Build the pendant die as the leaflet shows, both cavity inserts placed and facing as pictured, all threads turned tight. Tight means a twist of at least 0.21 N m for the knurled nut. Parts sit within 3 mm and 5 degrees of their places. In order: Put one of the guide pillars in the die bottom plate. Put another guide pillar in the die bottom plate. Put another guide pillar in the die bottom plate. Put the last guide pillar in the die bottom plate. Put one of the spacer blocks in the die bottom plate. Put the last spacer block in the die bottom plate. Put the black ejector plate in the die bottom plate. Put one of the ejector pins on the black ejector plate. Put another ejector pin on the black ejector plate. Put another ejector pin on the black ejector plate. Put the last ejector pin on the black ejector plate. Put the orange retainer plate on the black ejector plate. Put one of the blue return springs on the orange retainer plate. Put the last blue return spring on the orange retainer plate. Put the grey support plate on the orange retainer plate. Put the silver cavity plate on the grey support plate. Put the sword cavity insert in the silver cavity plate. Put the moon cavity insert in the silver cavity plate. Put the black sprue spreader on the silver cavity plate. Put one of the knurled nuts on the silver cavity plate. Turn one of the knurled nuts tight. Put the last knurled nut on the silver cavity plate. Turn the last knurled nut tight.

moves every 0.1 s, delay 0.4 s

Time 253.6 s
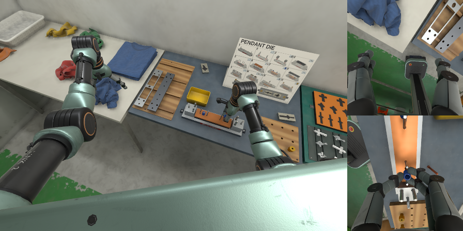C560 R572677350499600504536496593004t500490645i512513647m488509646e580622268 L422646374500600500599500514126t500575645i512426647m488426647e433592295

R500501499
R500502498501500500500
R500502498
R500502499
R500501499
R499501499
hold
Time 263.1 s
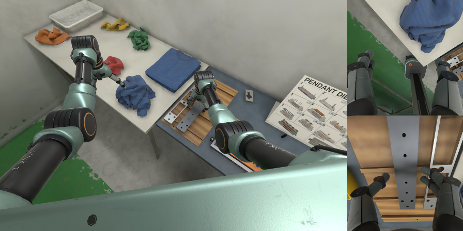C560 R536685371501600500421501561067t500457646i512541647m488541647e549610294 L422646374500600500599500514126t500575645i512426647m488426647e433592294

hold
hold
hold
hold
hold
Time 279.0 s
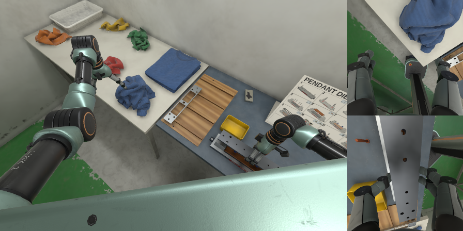C560 R592673298486598485440480423050t500467645i512534647m488534647e629586239 L422646374500600500599500514126t500575645i512426647m488426647e432592295

R499498499498499498500
hold
R499495499500500500500
hold
hold
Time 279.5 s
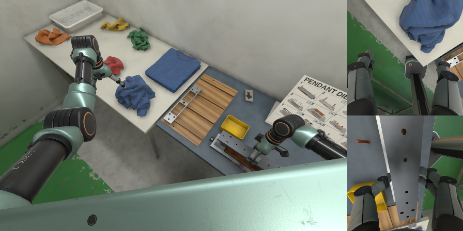C560 R592674298487598484440479423050t500467645i512534647m488534647e628588238 L422646374500600500599500514126t500575645i512426647m488426647e432592295

R498492499501500501500
R498490499502500501500
hold
hold
R499494499
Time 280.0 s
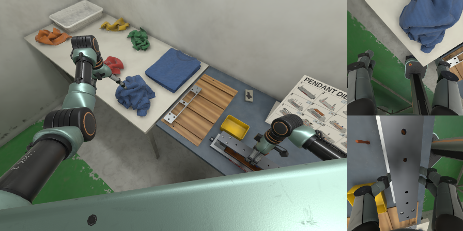C560 R592675298487598483440479423050t500467645i512534647m488534647e627590238 L422646374500600500599500514126t500575645i512426647m488426647e432592295

hold
R499495499
R499497499
R499499499
hold
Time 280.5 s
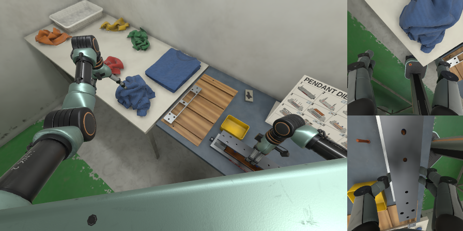C560 R592673298486598485440480423050t500467645i512535647m488534647e629587239 L422646374500600500599500514126t500575645i512426647m488426647e432592295

hold
hold
R499496499
R499498499
R499500499
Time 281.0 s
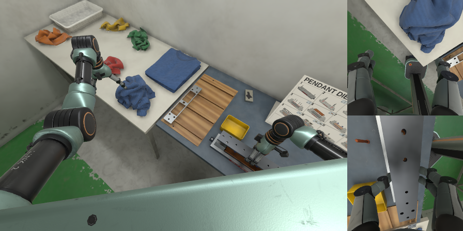C560 R592675298486598485440480423050t500467645i512534647m488534647e628588238 L422646374500600500599500514126t500575645i512426647m488426647e432592294

R499500499
R498500499
R499500499
R499500499
R499500499
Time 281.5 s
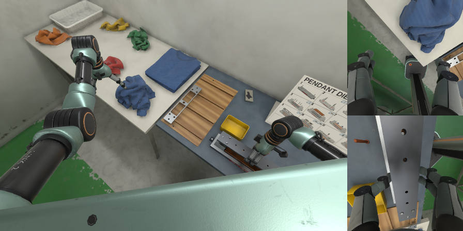C560 R592676298486598485440480423050t500467645i512534647m488534647e627590237 L422646374500600500599500514126t500575645i512426647m488426647e432592295

R499500499
R499500499
R499500499
R498501499499500500500
R498499499
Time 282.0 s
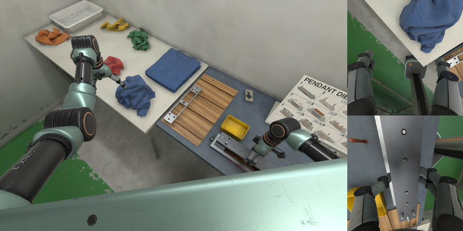C560 R592679298486598485440480423050t500467645i512535647m488534647e624594236 L422646374500600500599500514126t500575645i512426647m488426647e432592295

hold
hold
R499499498t500520495i500483497m500482496
Rt500505499i500496499m500496499
Rt500499500i500501500m500501500
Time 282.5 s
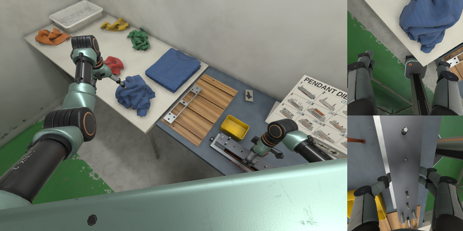C560 R592682298486598484440479423050t500467645i512534647m488534647e621598235 L422646374500600500599500514126t500575645i512426647m488426647e432592295

Rt500498500i500503500m500503500
Rt500498500i500504500m500504500
Rt500495500i500505500m500505500
Rt500492500i500505500m500505500
Rt500494500
hold
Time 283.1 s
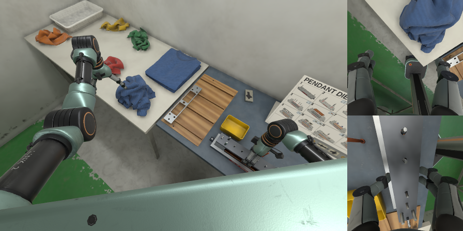C560 R592682299486598484440479423056t500464645i512536647m488536647e622598236 L422646374500600500599500514126t500575645i512426647m488426647e433592295

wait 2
R499498499
R499497499
R500495499
R500493499
R500489499
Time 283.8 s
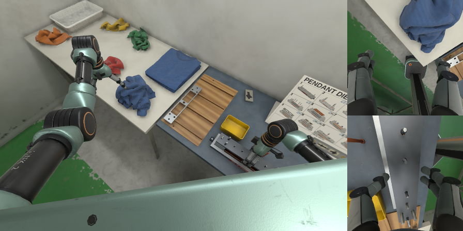C560 R592682299486598484440479423068t500457645i512542647m488541647e622598236 L422646374500600500599500514126t500575645i512426647m488426647e433592295

R499488499
R499492499
hold
hold
hold
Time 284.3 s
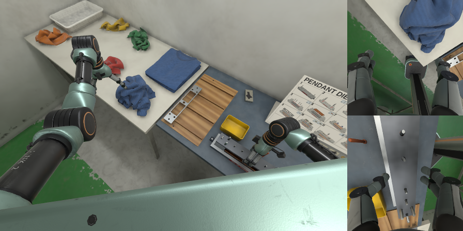C560 R592678299486598484440479423068t500457645i512542647m488541647e624595237 L422646374500600500599500514126t500575645i512426647m488426647e433592295

hold
R500499499
R501499499
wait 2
R502492508t500502501i500498500m500498500
R502485517t500510501i500490500m500490500
R495480522t500512500i500488500m500488500
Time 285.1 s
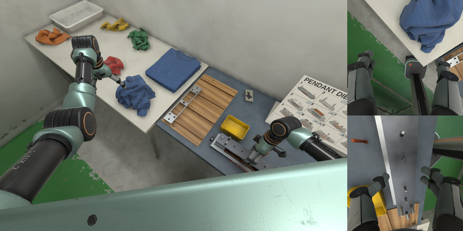C560 R592677299486598484440479423068t500457645i512542647m488541647e626593237 L422646374500600500599500514126t500575645i512426647m488426647e433592295

R485479520t500512500i500488500m500488500
R478483503t500505500i500496500m500496500
R476488487t500509498i500493498m500493498
R484493486t500503500i500496500m500496500
Rt500505500i500495500m500495500
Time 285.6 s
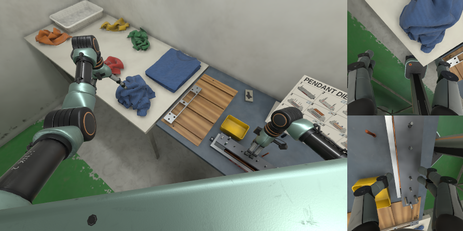C560 R591671306486598484440479423050t500466646i512533647m488533647e625594242 L422646374500600500599500514126t500575645i512426647m488426647e433592295

Rt500502500i500499500m500499500
Rt500514496i500490497m500490497
Rt500501500i500498500m500499500
Rt500505499i500495500m500496500
Rt500494502i500503502m500503502 B504501502
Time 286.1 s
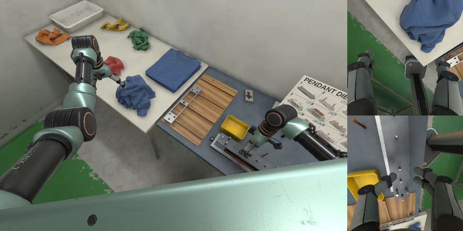C560 R584667304486598484440479423034t500474645i512525647m488525646e623597241 L422646374500600500599500514126t500575645i512426647m488426647e433592295

B514504507
B528509515
R497500503 B540512521
Ri500501500 B546514523
B545514523
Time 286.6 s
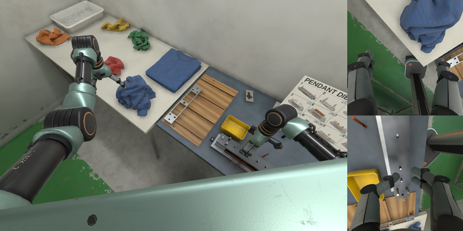C560 R584667304486598484440479423026t500479645i512521646m488522646e623597241 L422645374500600500599500514126t500575645i512426647m488426647e433592296

B537512519
B523507512
hold
hold
R504498495501500500500
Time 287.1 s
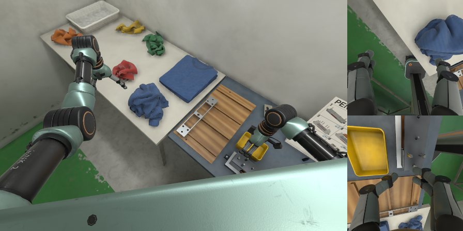C560 R584668303486598483440478423030t500476645i512523647m488523647e624598236 L422647373500600499599500514126t500575645i512426647m488426647e435591291

R501499500
hold
hold
hold
hold
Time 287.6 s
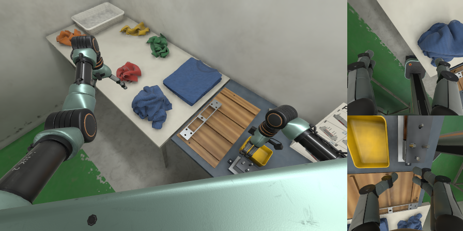C560 R583667304487598484440479423030t500476645i512524647m488523647e623596243 L422645374500600500599500514126t500575645i512426647m488426647e432593296

hold
R501499497
R498500501
R492502509
R486504518501501499500
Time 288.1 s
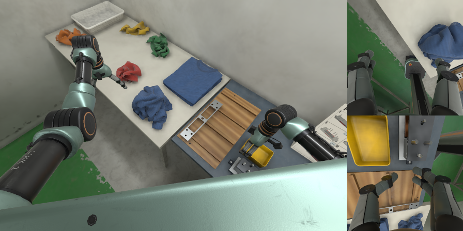C560 R584667304487598484440479423030t500476645i512524647m488523647e623597240 L422646374500600500599500514126t500575645i512426647m488426647e433592295

R479507527502501498500
R472509534503502498500
R468510539503502497500
R467511542504503496500
R466512543504503496500
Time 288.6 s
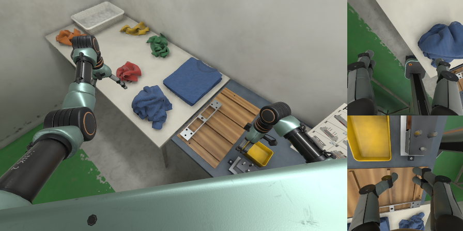C560 R580669309487598485439480423031t500476645i512524647m488523647e616605242 L422646374500600500599500514126t500575645i512426647m488426647e433592295

R467512542504503496500
R466511543505503496500
R468511542505502496500
R469512541504502496500
R471513538504502497500
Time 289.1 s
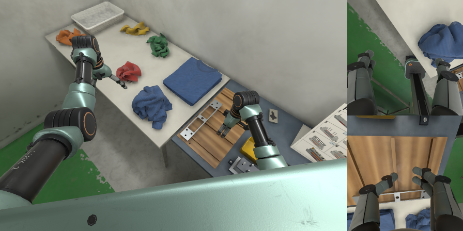C560 R563676332492599491435487425031t500476645i512524647m488523647e583624256 L422646374500600500599500514126t500575645i512426647m488426647e433592295

R477513529503502498500
R486512518
R494507507
R499501501
R501499499501500500500
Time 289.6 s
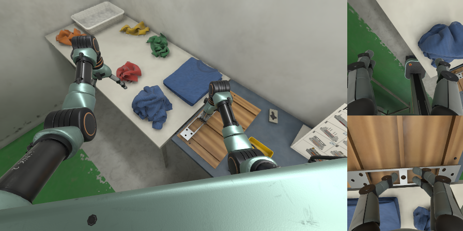C560 R547683354497600497432496427031t500476645i512524647m488523647e560622275 L422646374500600500599500514126t500575645i512426647m488426647e433592294

hold
R500502499
R500509499
R500515499
R500515499
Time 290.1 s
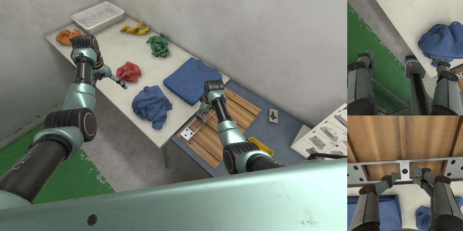C560 R544686357498600498431497428031t500476645i512524647m488523647e556620280 L422646374500600500599500514126t500575645i512426647m488426647e433592295

R500511499
hold
hold
hold
hold
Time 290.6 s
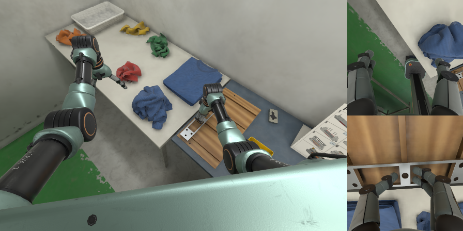C560 R544692357498600498431497428031t500476645i512524647m488523647e556619280 L422646374500600500599500514126t500575645i512426647m488426647e433592294

Rt500504500i500494500m500495500
hold
Rt500504500i500494500m500495500
Rt500504500i500494500m500494500
Rt500504501i500499500m500494500
Rt500501500i500497499m500498499
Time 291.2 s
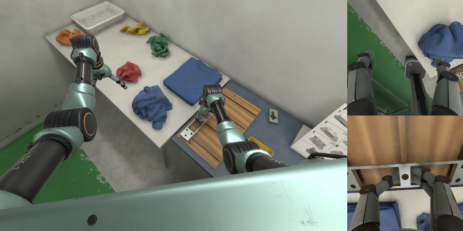C560 R544693357498600498431497428027t500477645i512521647m488521647e556619280 L422646374500600500599500514126t500575645i512426647m488426647e433592294

Rt500513495i500489496m500490496
R501500499t500524488i500480491m500481491
Rt500529484i500476489m500477489
hold
Rt500528485i500476489m500477490
hold
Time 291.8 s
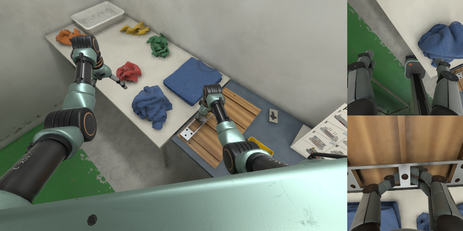C560 R544693357498600498431497428019t500481646i512517647m488517647e556619280 L422646374500600500599500514126t500575645i512426647m488426647e433592295

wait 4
R501498500
hold
hold
R501493498
R502486497
R504479492
R506474485
R510467476
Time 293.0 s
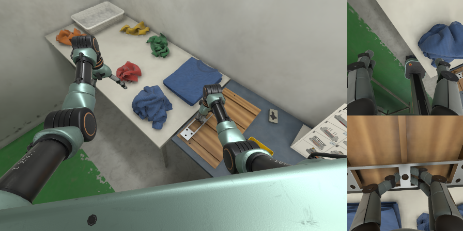C560 R544693357498600498431497428017t500483645i512516646m488516646e556619281 L422646374500600500599500514126t500575645i512426647m488426647e433592294

R513462472
R514463471 L500498498
R514466472
R512471476
R508477481
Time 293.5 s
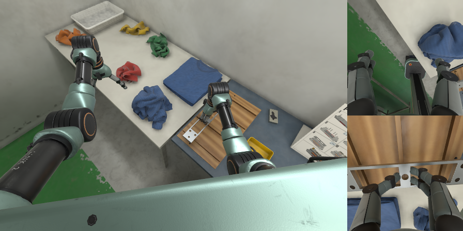C560 R548681350498600498431498428017t500483645i512516646m488517646e559623272 L422646373500600500599500514126t500575645i512426647m488426647e433592294

R504486489
hold
hold
hold
hold
